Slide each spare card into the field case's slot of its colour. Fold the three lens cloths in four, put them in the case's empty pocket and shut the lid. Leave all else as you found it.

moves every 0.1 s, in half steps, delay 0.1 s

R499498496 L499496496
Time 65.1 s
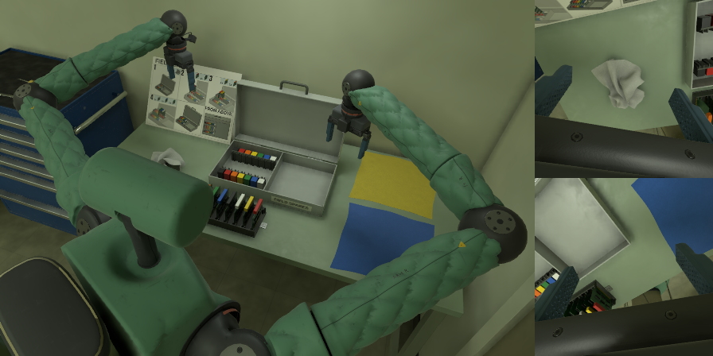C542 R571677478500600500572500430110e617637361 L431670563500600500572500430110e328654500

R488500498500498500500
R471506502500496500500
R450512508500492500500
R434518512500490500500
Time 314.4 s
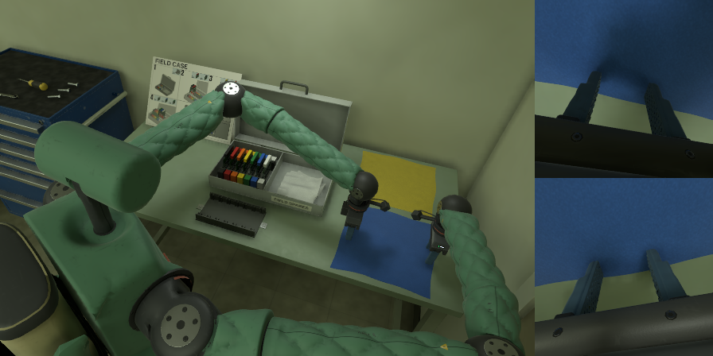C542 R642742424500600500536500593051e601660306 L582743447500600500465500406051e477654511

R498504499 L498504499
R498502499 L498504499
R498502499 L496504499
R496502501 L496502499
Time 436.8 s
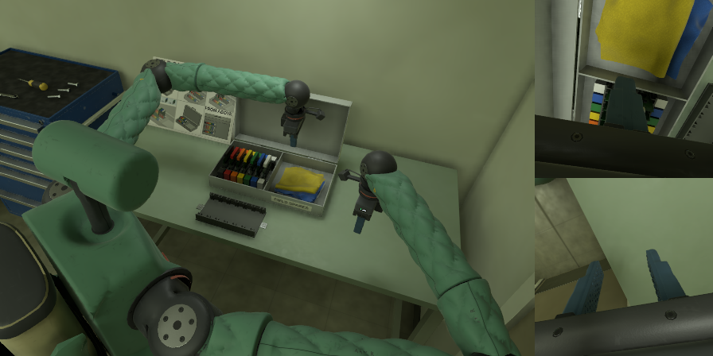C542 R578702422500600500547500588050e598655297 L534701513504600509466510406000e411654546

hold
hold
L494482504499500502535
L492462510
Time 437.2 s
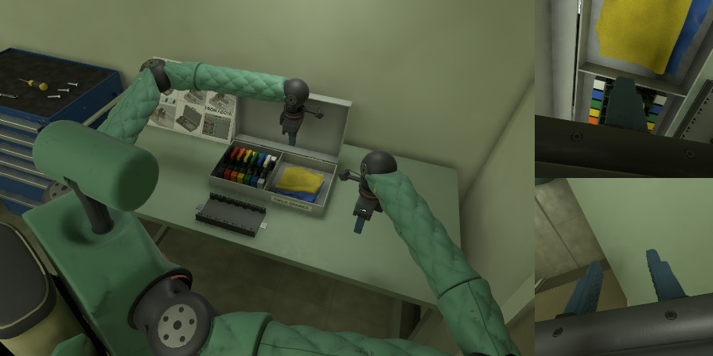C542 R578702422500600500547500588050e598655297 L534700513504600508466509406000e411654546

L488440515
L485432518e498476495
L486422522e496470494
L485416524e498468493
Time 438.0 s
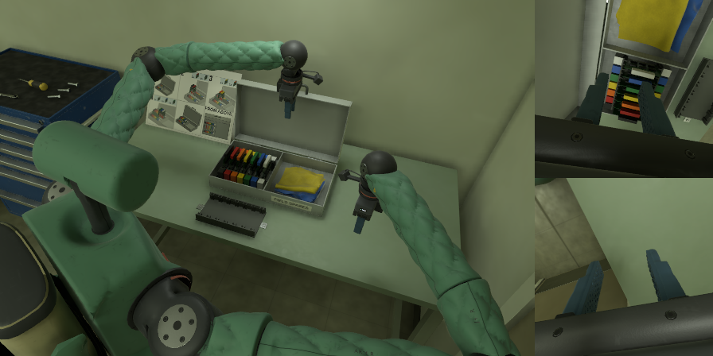C542 R578702422500600500547500588050e598655297 L530671522503600508466508406035e407642545

L496430554497500501500e513482492
L499438561497500501500e518484492
L503448569496500501500e515466486
L506456572496500501500e521464484
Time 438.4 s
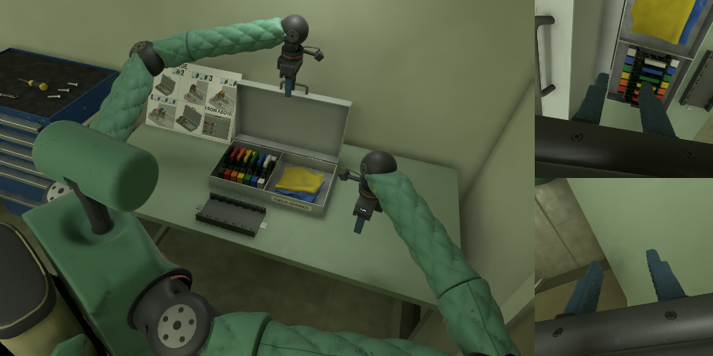C542 R578702422500600500547500588050e598655297 L530658533502600505467506406035e407637543

L507470575496500501500e527482489
L510486578495500502500e536504494
L512508574e541514498
L513520560497500501500
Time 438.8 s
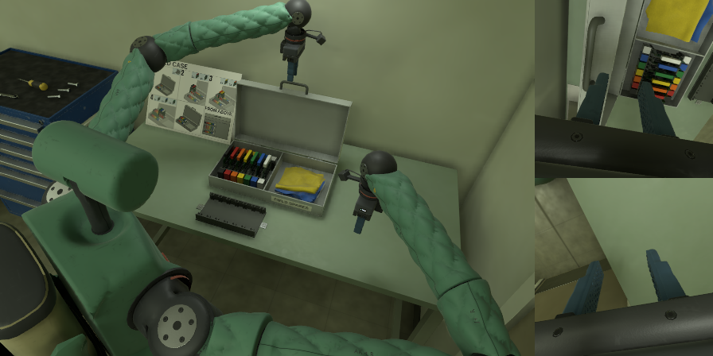C542 R578702422500600500547500588050e598655297 L532653549500600501466501406035e409632541

L510524544497500501500
R496494499 L506516532
L500508517
hold
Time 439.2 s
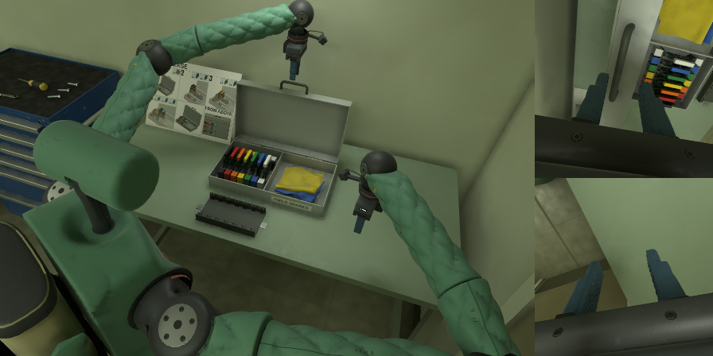C542 R578702422500600500547500588050e598655297 L535658558499600499466499406035e413635541

hold
hold
L497512501
L497526503
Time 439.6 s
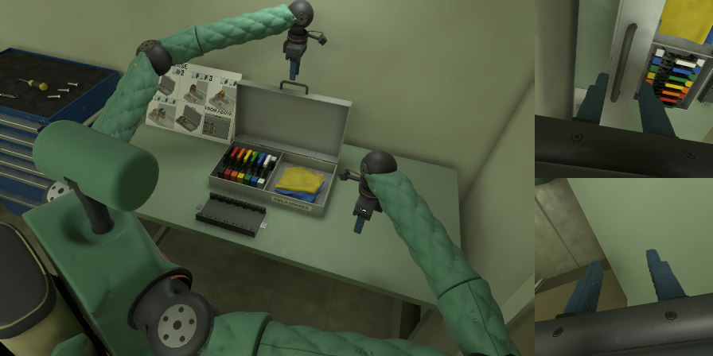C542 R578702422500600500547500588050e598655297 L535658558499600500466500406035e413635541

L497534503
L497532503501500498500
L497532501e509520503
L497530501e508520503
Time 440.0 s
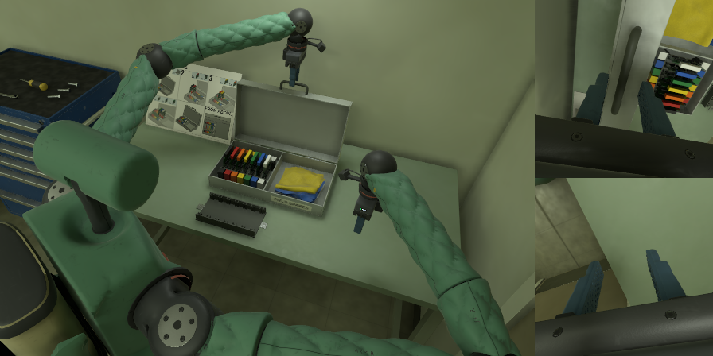C542 R578702422500600500547500588050e598655297 L535665559500600500466500406035e412638542

L497518501e515514501
L497506501e515510499
hold
hold
hold
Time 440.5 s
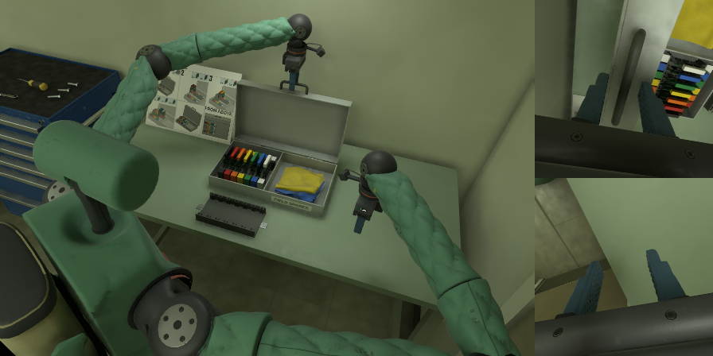C542 R578702422500600500547500588050e598655297 L535669559500600500466500406035e411640543

hold
hold
L496498501
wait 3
L496496499499500497496
hold
L496496501500500500500
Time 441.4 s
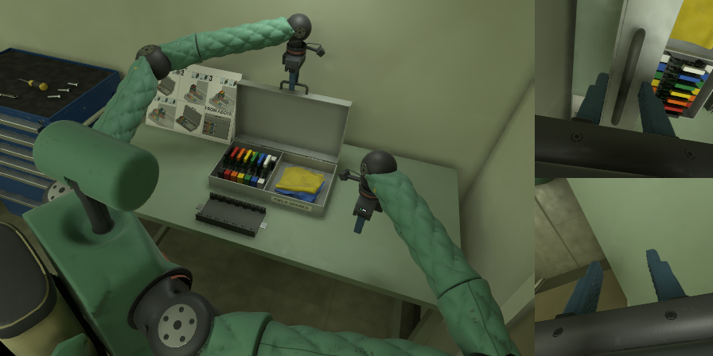C542 R578702422500600500547500588050e598655297 L535669559501600500466500406032e411640543

L496498501500500500496
hold
L496498499500500500496
hold
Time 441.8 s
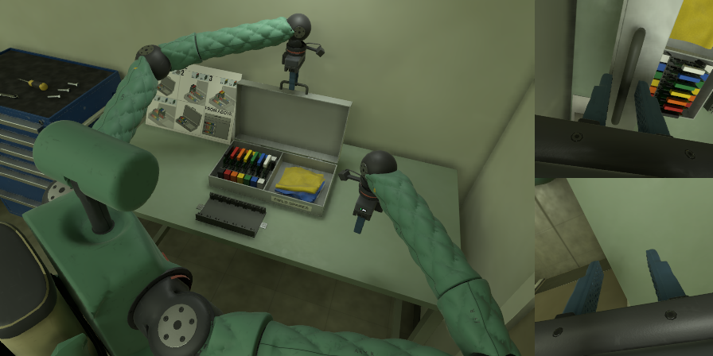C542 R578702422500600500547500588050e598655297 L535669559501600500466500406023e411640543

L497496501500500500496
hold
L496498499500500500496
L496498499
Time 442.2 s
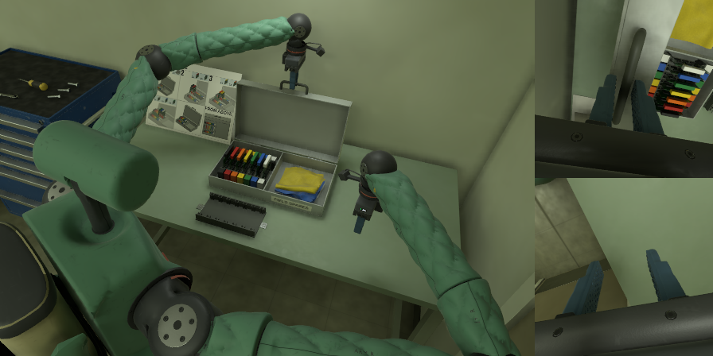C542 R578702422500600500547500588050e598655297 L535668559500600500466500406015e411640543

L496498499500500500496
hold
L496498499500500500497
hold
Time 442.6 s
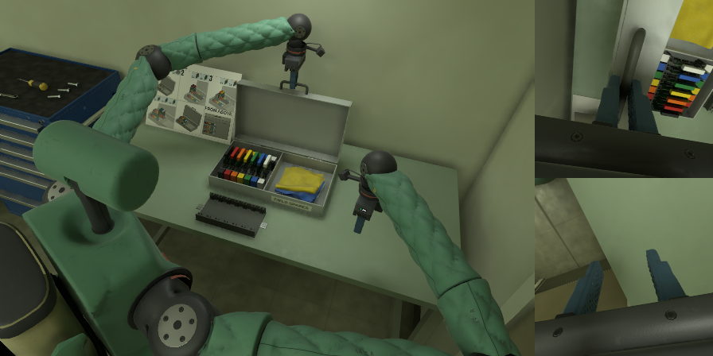C542 R578702422500600500547500588050e598655297 L535669559500600500466500406010e411640543

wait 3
L497496497
L496496494503500499500
L495494490
L494494487
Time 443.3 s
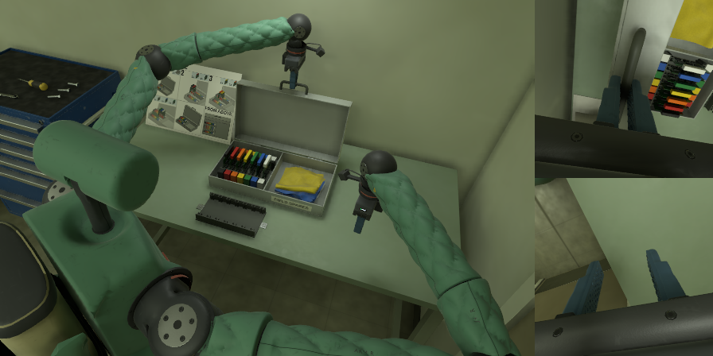C542 R578702422500600500547500588050e598655297 L535668559500600501466501406010e411640543

L493494485
L493494485503500499500
L492494487
L494496487
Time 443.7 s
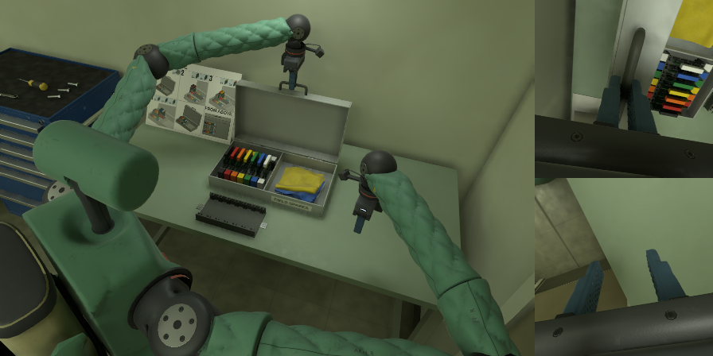C542 R578702422500600500547500588050e598655297 L534668556501600502466503406010e410640543

L494496487
L494496487501500498500
L494496487
L494496487
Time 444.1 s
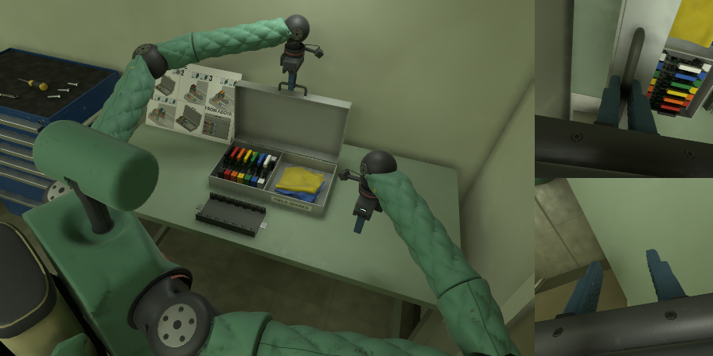C542 R578702422500600500547500588050e598655297 L533667554501600503466503406010e408639543

L494496487501500498500
L495496485503500499500
L493496485
L494496487e510498497
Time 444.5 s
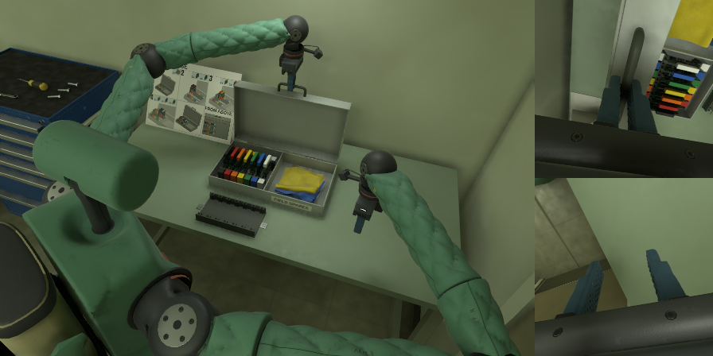C542 R578702422500600500547500588050e598655297 L532667552502600505466505406010e407639544

L495496490
hold
hold
hold
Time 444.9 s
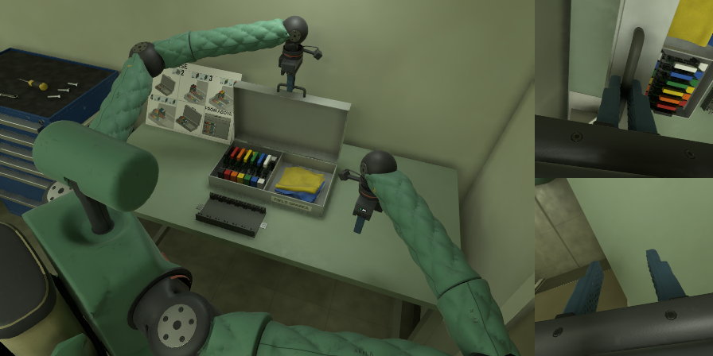C542 R578702422500600500547500588050e598655297 L532667550502600505466505406010e406638543

L495496485503500499500
L489496471
L485496454505500498500
L482496449508500496500
L480498442508500496500
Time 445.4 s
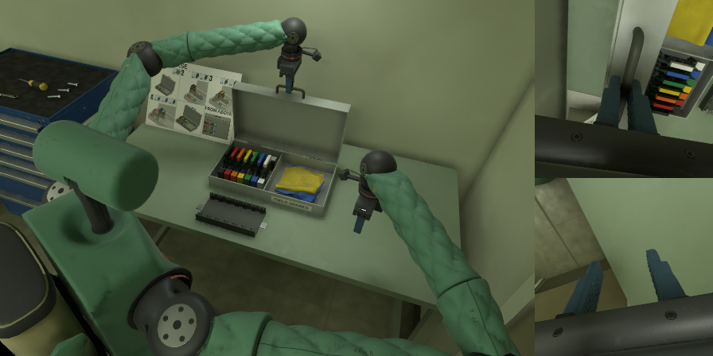C542 R578702422500600500547500588050e598655297 L530666546502600507466508406010e404637544

L478502437508500496500e491498501
L477506434508500496500e489496500
L477508434508500496500e492494499
L478512437508500496500e496500501
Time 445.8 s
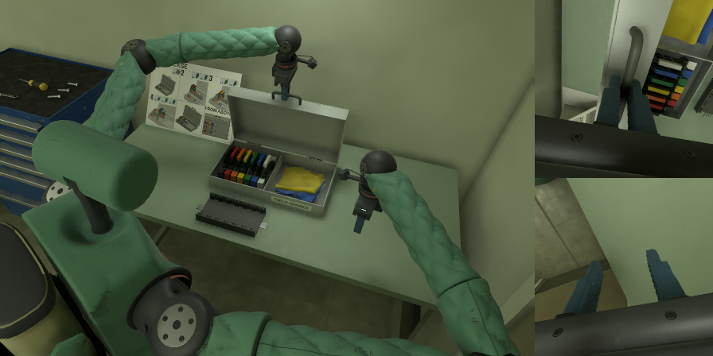C542 R578702422500600500547500588050e598655297 L526667534505599514466515407010e400636544

L479514439508500496500
L478518437508500496500
L478520437508500496500
L479524439510500497500
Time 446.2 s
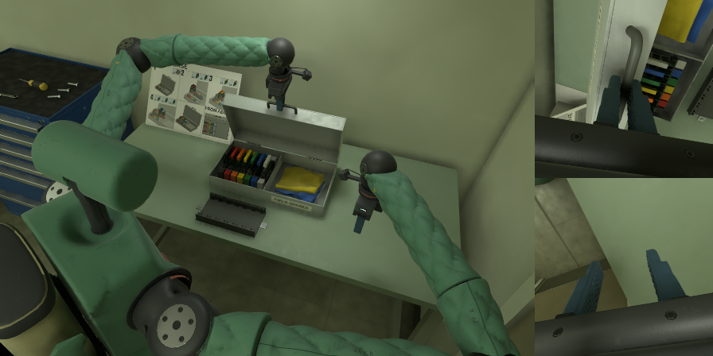C542 R578702422500600500547500588050e598655297 L521670522507598520467521408010e397635544

L479526439510500497500
L480528442508500496500e506502500
L480532444508500496500e508504501
L481534446508500496500e510506501
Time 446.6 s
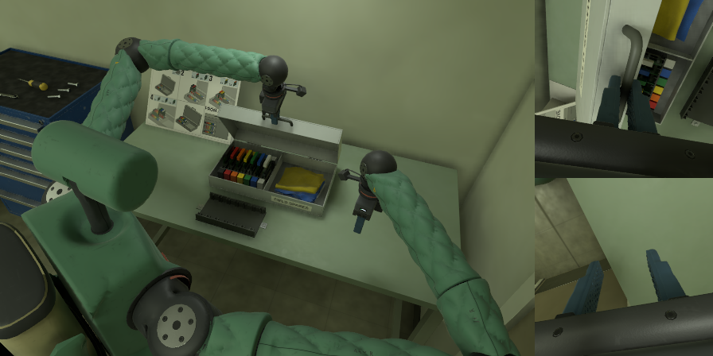C542 R578702422500600500547500588050e598655297 L517675510509596527468529410010e396634544

L480536448508502496500e515508501
L485534454508502496500
L486530461508500496500
L490526469505500498500
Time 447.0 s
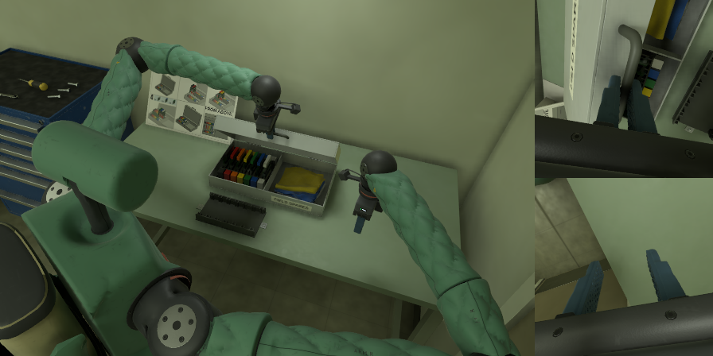C542 R578702422500600500547500588050e598655297 L514683500512594533468535412010e397634544

L492518476503502499500
L494508487
hold
L499496497500500500500
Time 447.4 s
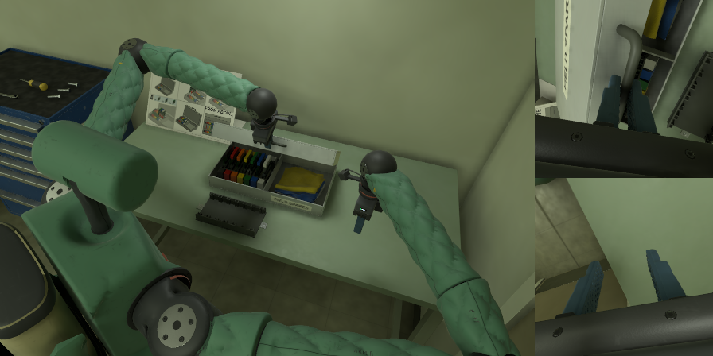C542 R578702422500600500547500588050e598655297 L512688495513593536469538413010e399635544

hold
hold
L496502492503502499500
L493510485
L491522478505502498500
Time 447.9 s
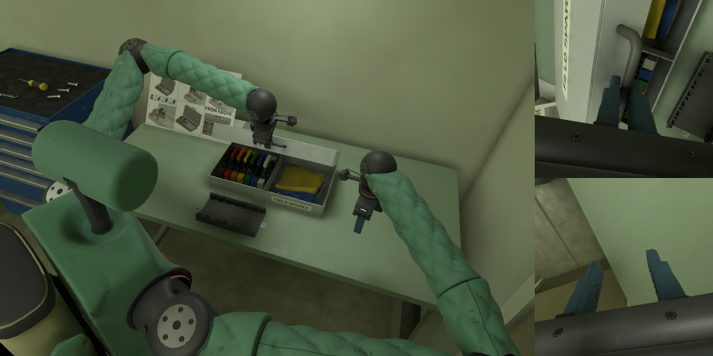C542 R578702422500600500547500588050e598655297 L512688495513592536469539413010e399635544

L489530473507500498500
L488536468507500498500e526508499
L488542468507502498500e526510499
L487544470508502496500e528514499
